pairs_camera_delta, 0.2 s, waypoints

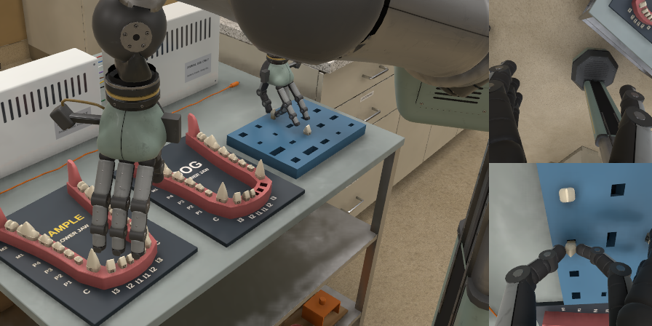R 79 -147 1766, -5 84 54, 75 38 -53, 12, tips 0 -15 145, 23 96 134, 0 15 146, -23 97 134. L -131 52 796, -5 84 54, 18 -52 83, 126, tips 0 76 145, 23 -74 147, 0 -74 147, -23 -74 147. Base. Camera 882, 5 -84 -54

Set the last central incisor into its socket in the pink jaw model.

R: position x=+0 y=-10 z=-12 rotation rx=+0.1 ry=+0.1 rz=-0.1 grip=-12 thumb thumb_x=+0 thumb_y=+2 thumb_z=-1 index index_x=+0 index_y=+1 index_z=-1 middle middle_x=+0 middle_y=-3 middle_z=-2 ring ring_x=+0 ring_y=+0 ring_z=+0 | L: position x=+0 y=+0 z=+0 rotation rx=+0.0 ry=+0.0 rz=+0.0 | base forward=+0 left=+0 turn_left=+0.0
